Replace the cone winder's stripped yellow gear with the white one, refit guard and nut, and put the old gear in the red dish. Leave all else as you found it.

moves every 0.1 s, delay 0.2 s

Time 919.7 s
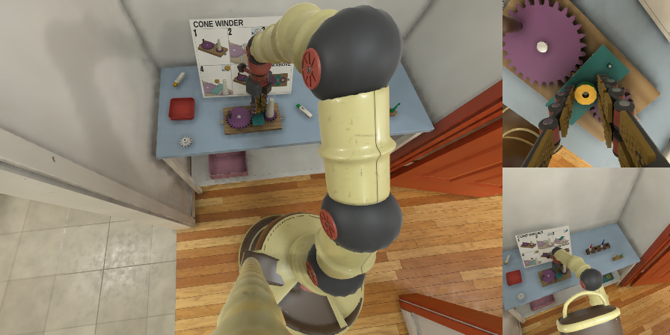C569 R508678384500600499563501578026e531548302

hold
hold
hold
R501498500501487500500
R501498500501464500500
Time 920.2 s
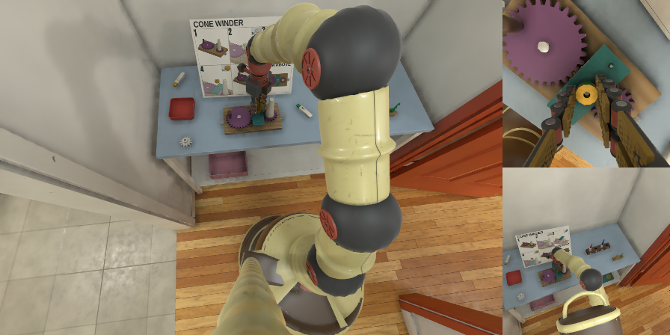C569 R508678385499600499563501578025e531548303

R501498500501447500500
R501498500501441500500
R501498500500441500500
R501498500500441500500
R501498500500440501500
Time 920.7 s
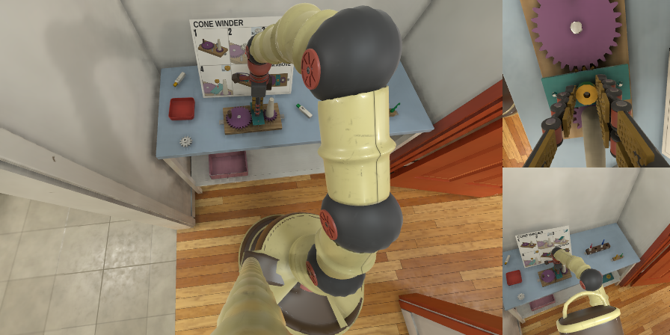C569 R508678385500600499482501598025e531548303

R501498500500440501500
R500498500500440501500
R500498500501440500500
R500498500501440500500
R500498499500441501500
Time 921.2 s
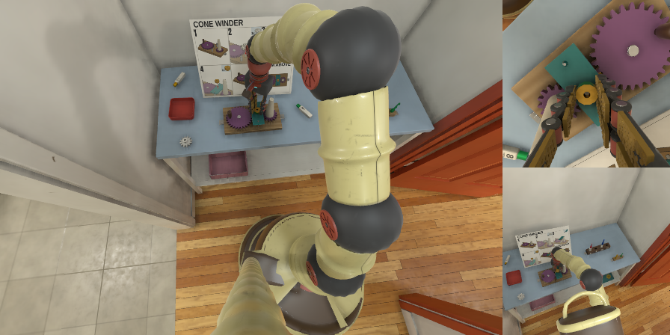C569 R508678385500600499405501531025e531548302

R500498499500441501500
R500498499500441501500
R500498499500441501500
R500498499500441501500
R500498499500441500500
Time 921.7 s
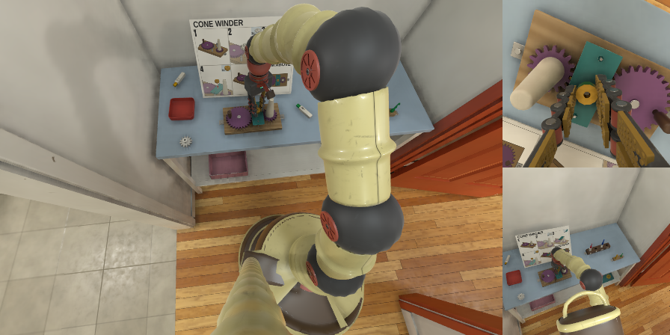C569 R508678385501600500421501439025e531548302

R501498499499441500500
R501498499499441500500
R501498499499441500500
R501498499500441500500
R501498499500441500500
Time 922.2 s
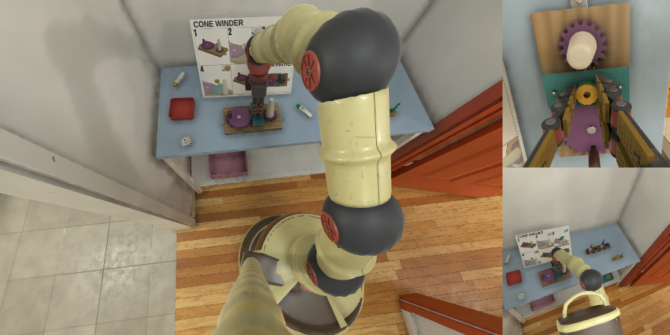C569 R508678385500600500526500403025e531548302

R501498499499454500510
R501498499500476500500
R501498499500493500500
hold
hold
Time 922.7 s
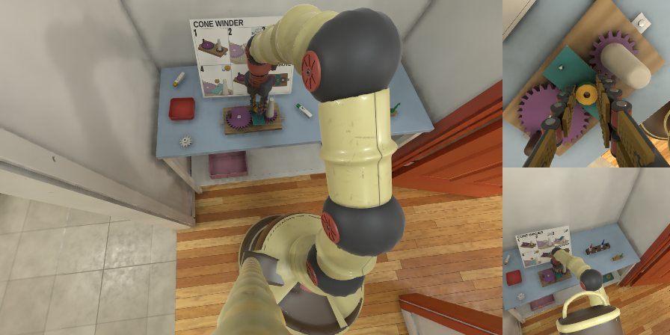C569 R508678385500600501578500438031e531548302

hold
R501498499500513500500
R501498499500536500500
R501498499500553500500
R500498498500558500500
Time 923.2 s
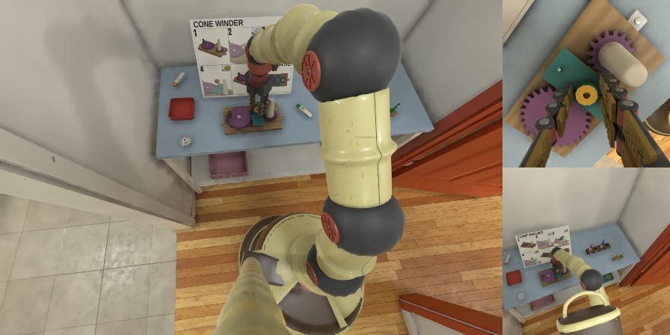C569 R508678385500600500562500422035e531548302

R501498499500559500500
R501498499500559500500
R501498499500559500500
R500498499500559499500
R500498499500559499500
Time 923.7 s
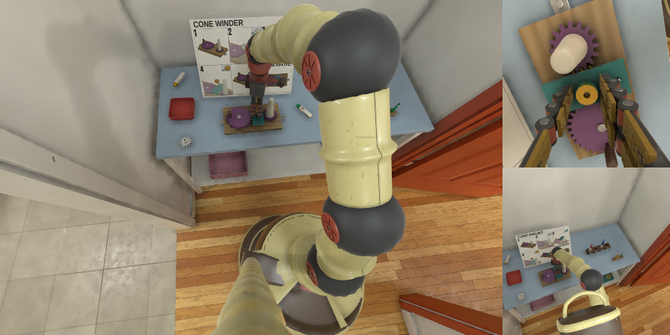C569 R508678385500600500462500408035e531548302

R500499499501559500500
R501499499501559500500
R501498499500559500500
R501498499500559500500
R501498499500559500500
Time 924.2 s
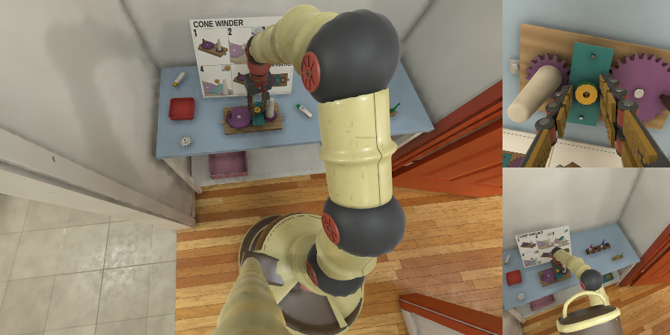C569 R508678385500600500401500490035e531548302

R501498498500559500500
R500498499500559500500
R500498499501559500500
R500498499501559500500
R501498498500559500500
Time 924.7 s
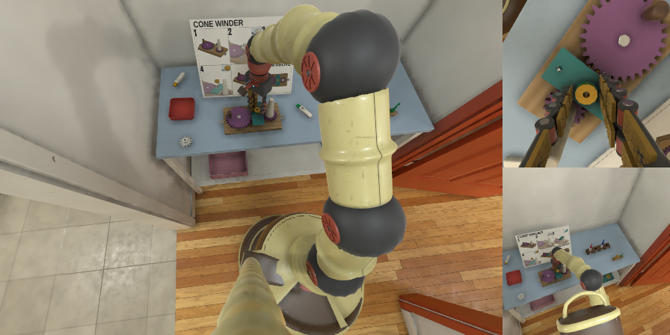C569 R508678385500600500443500582035e531549302

R501498499500559500500
R501499499500559500500
R500498499500558500500
R500498499500546500500
R501498499501523500500
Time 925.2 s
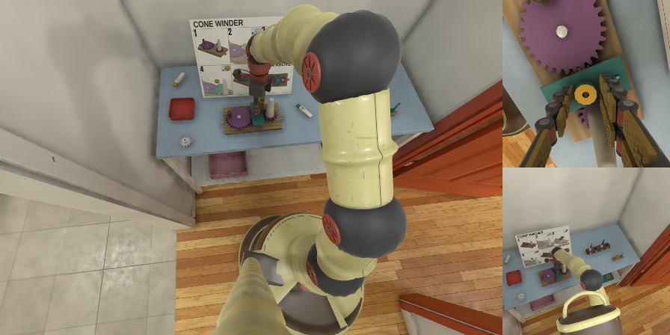C569 R508678385500600499545501589035e531549302

R501499499501506500500
hold
R500498499500500500500
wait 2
R501498499500500500465
hold
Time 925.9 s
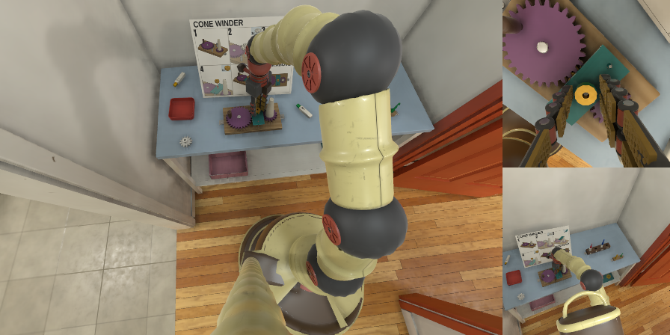C569 R508678385500600500563500578035e531548301

hold
hold
hold
hold
hold
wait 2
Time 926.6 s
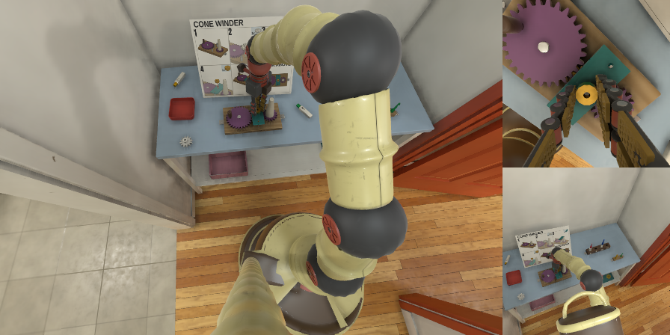C569 R508678385500600500563500578026e532549302

hold
R501498500500487500500
R501498499500464500500
R502498499500447500500
R502498499500441500500
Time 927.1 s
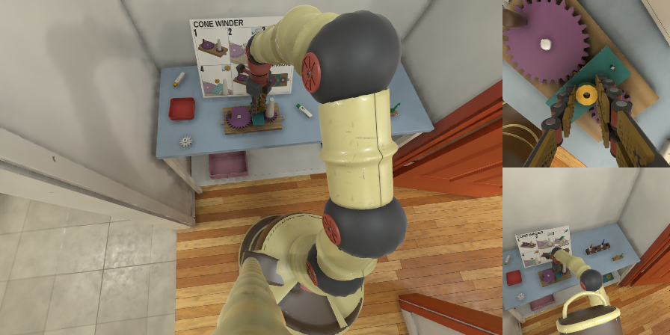C569 R508678385500600500543500590025e531549302

R501498500500441500500
R501498500500441500500
R501498500500441501500
R501498500500440501500
R501498500500440500500
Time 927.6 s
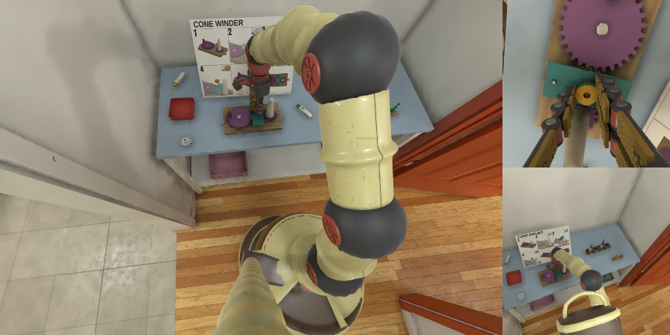C569 R508678385500600500443500582025e531549302

R501498500500440500500
R501498500500441500500
R501498500500441500500
R500498499500440500500
R500498499500440500500
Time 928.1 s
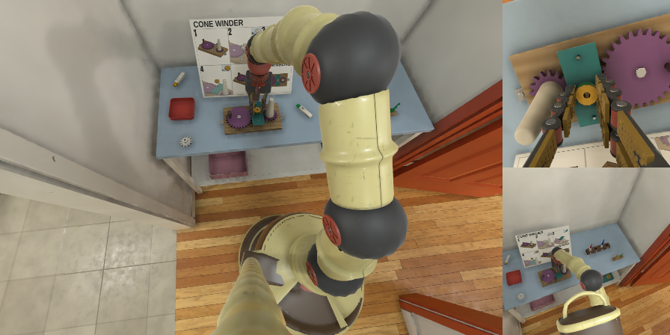C569 R508678385500600499401500489025e531549302

R500498499500441500500
R500498499500441500500
R500498499500441500500
R501498499500441501500
R501498499500441500500
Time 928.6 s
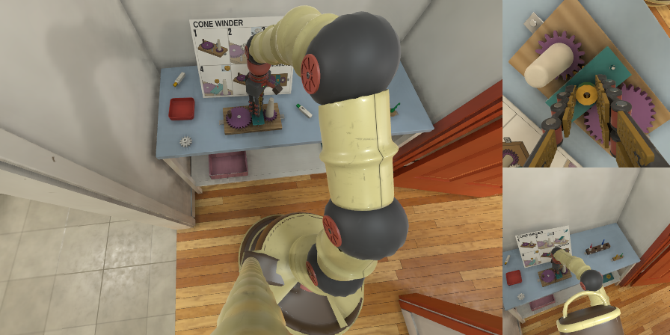C569 R508678385501600500463500407025e531549301

R501498498500441500500
R501498498499441500500
R501498498499441500500
R501498498500454500510
R501498498500476500500
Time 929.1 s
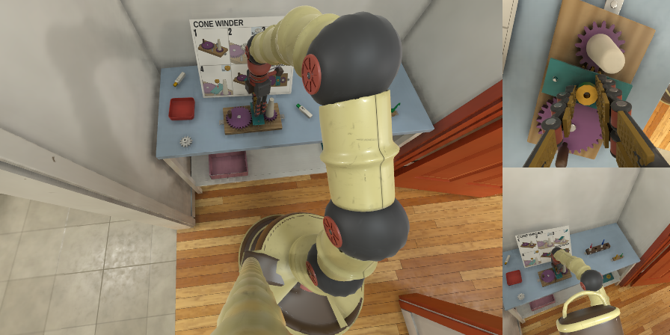C569 R508678385500600500564500423025e532549301

hold
hold
hold
hold
R500498500500513500500
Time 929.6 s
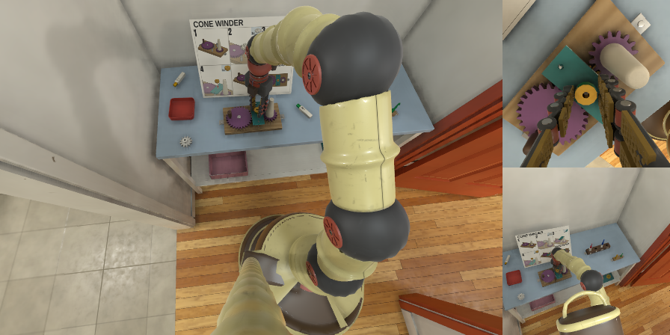C569 R508678384500600500578500438035e531548301

R501498500500536500500
R501498499500553500500
R501498498500558500500
R500498499500559500500
R500498499500559500500
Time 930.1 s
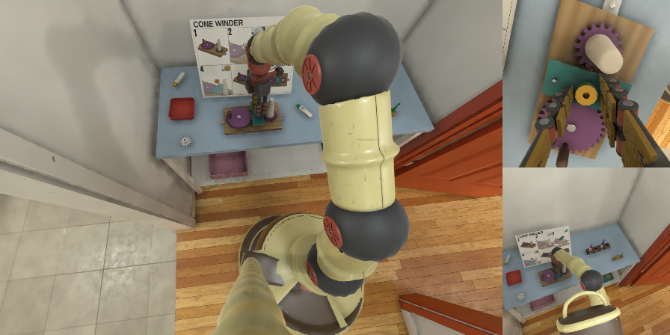C569 R508678384500600500525500403035e531549301

R501499499500559500500
R501498499500559500500
R501498499500559500500
R501498499500559500500
R501498499500559500500
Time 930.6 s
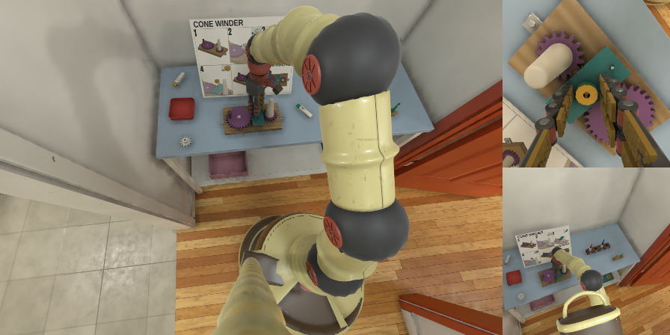C569 R508678385500600500427500432035e531549301

R500498499500559500500
R500498499500559500500
R500498499500559500500
R501498499500559500500
R501498499500559500500
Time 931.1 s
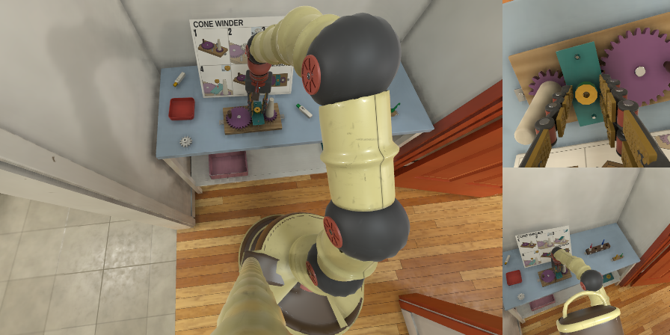C569 R508678385500600500405500532035e532549301

R501498499500559500500
R501498499500559500500
R501498499500559499500
R500498499500559499500
R500498499501559500500
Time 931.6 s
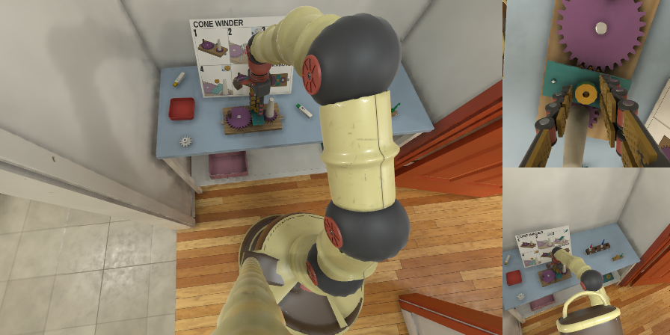C569 R508678385500600499483501599035e532549301

R500498498501559500500
R501498498500546500500
R501498499500523500500
hold
R500498499
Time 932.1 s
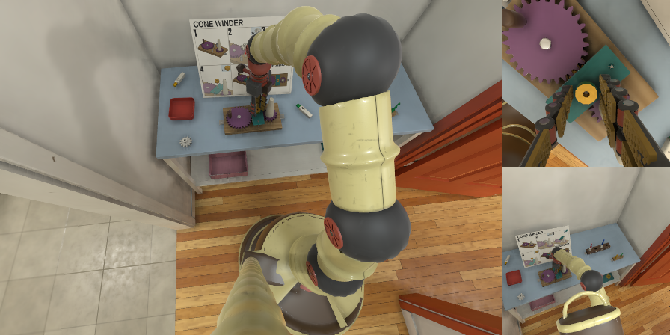C569 R508678385500600500561500579035e532549301

hold
hold
R501498499500500500465
hold
hold
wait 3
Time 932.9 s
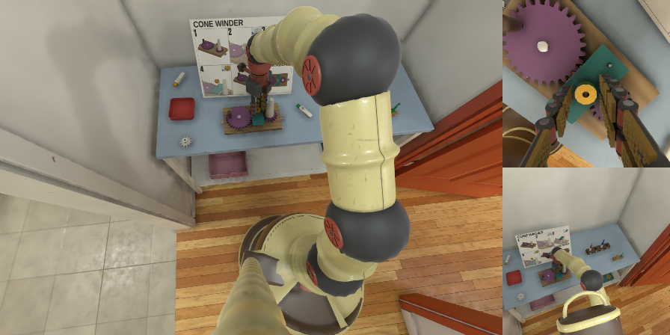C569 R508678385500600500562500578035e532549301

hold
hold
hold
hold
R501498500501496500500
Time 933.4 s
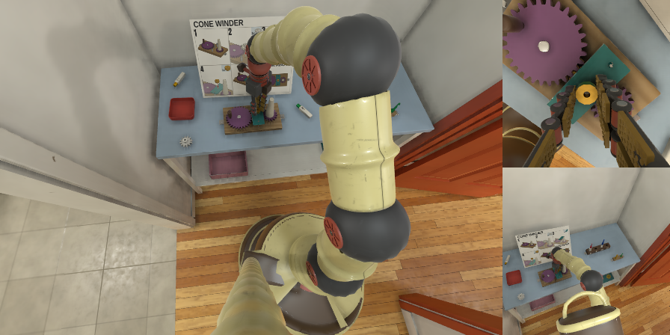C569 R508678384500600499562500578026e532549301

R501498500501478500500
R501498500500459500500
R501498500500448500500
R501498500500445501500
R501498500500445501500
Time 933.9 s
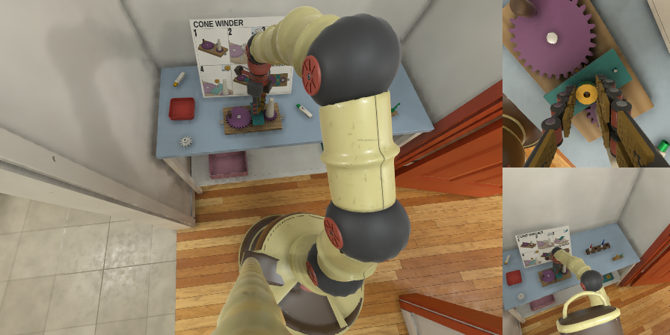C569 R508678385500600499537500593025e532549301

R501498500500445500500
R500498500500445500500
R500498500500446500500
R500498499500446500500
R500498499500445501500
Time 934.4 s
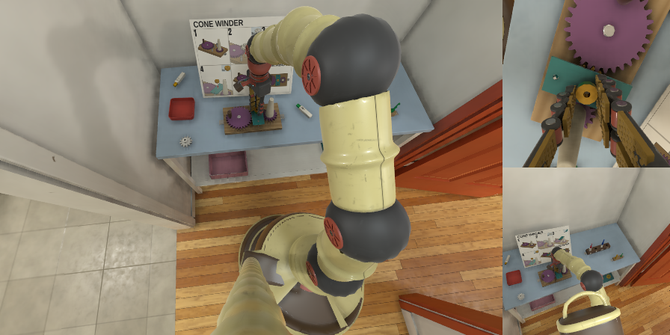C569 R508678385500600500435500576025e531549301

R500498499500445500500
R501498499500449500500
R501496499500468500500
R501494499500488500500
R501495499500498500500
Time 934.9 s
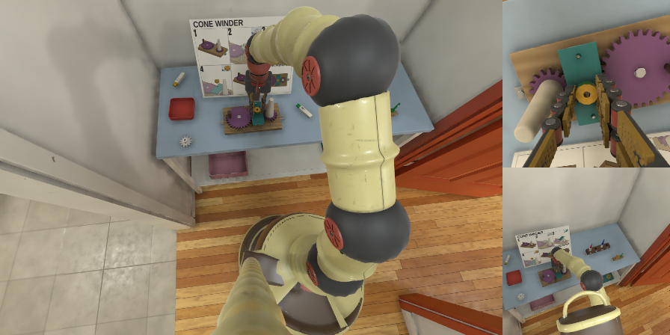C569 R508678385500600500400500493025e532549301

hold
R500498499
hold
hold
hold
R502487493
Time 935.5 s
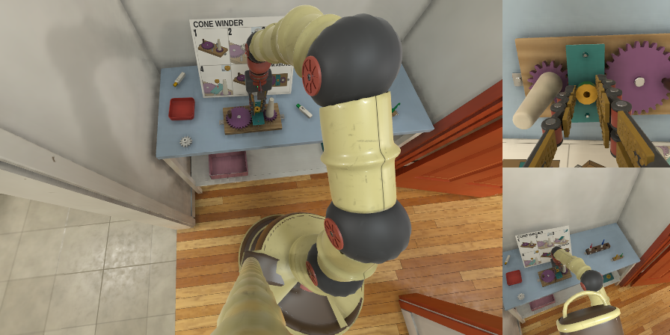C569 R508676385500600500401500489025e532549301

R503477485
R504479467
R505491455
R506505450
R506515456
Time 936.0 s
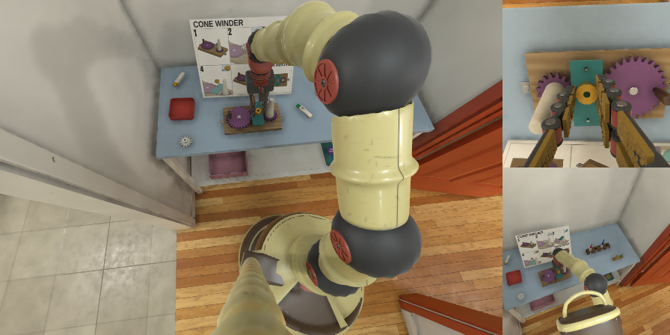C569 R509671373500600500401500489025e534542290

R504529471
R502538486
R501535495
R500524499
R501515499
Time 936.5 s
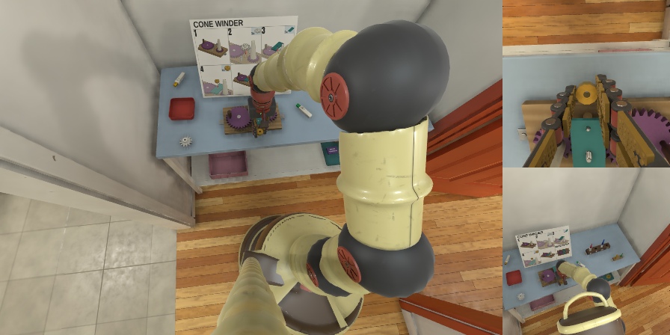C569 R510686360501600499401501489025e533543289

R501510498501500501517
R501505498
R500501499500500500500
hold
Re498498506
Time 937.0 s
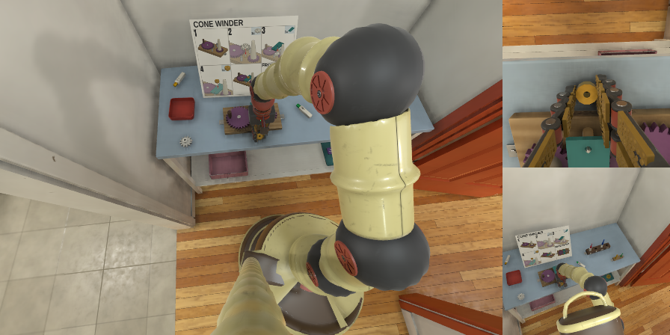C569 R510691360500600500401500489027e532546292

hold
hold
R501498499
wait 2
R501484499
R500469499
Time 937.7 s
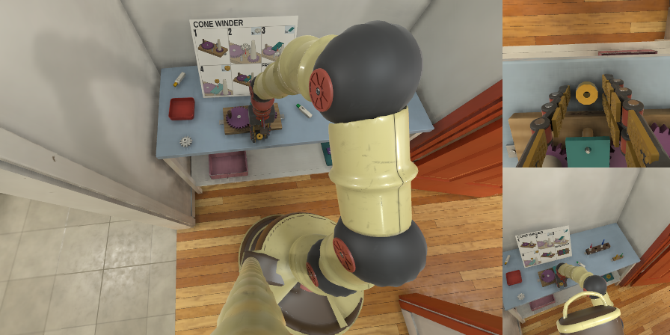C569 R510691360500600500401500489043e532545293

R500456501
R500454505500500500518
R498463521
R496477534
R496491536
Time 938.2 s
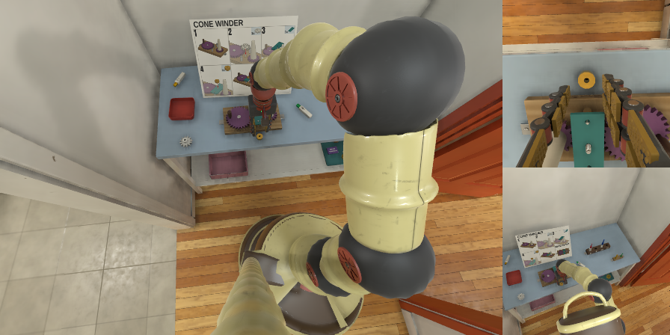C569 R510674363500600500401500489043e535539285

R497496529
R499498515
hold
hold
hold
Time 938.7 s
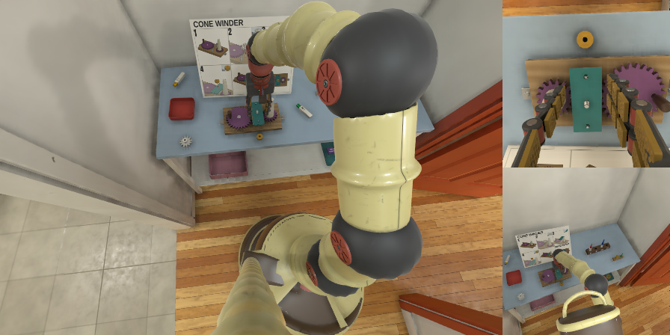C569 R509671376500600499401500489061e533543292

hold
hold
hold
R501506499
R501514498
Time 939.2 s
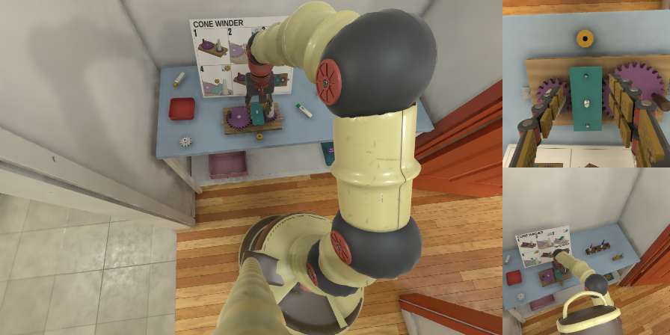C569 R508671376500600500401500489061e533543292

R501518498
R500514499
R501512498
R501511498
R501507499
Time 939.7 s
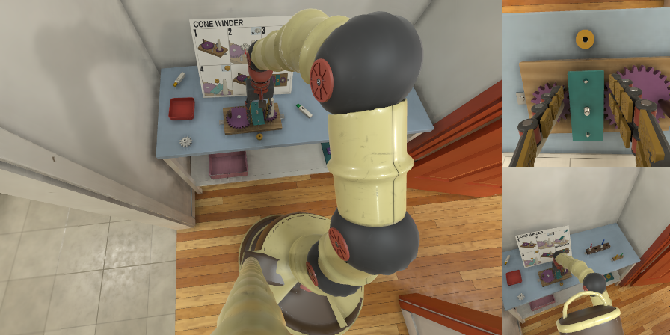C569 R508678376500600499401500489061e532546296

hold
hold
R501497499500500500460
R500498499500500500460
R500498499500500500460
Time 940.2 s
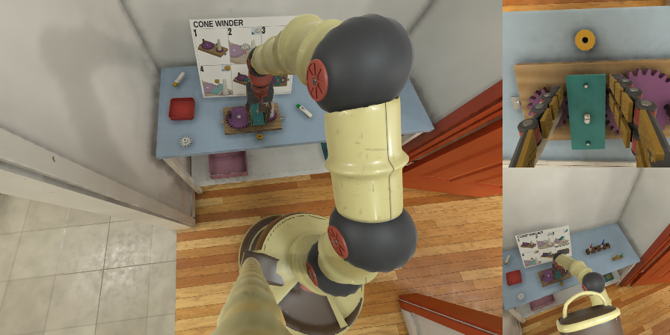C569 R509681376500600500401500489061e532547297

hold
R501498499
hold
R501498499500500500460
R501498499500500500490
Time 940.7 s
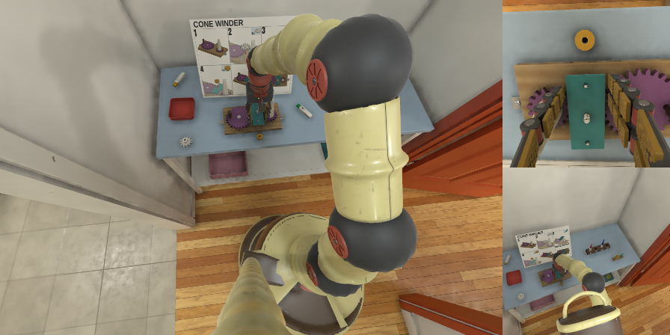C569 R509681376500600499401500489054e532547297

R500498499501500500490
R500498499501500500490
R501497499
R501492499
R501486499
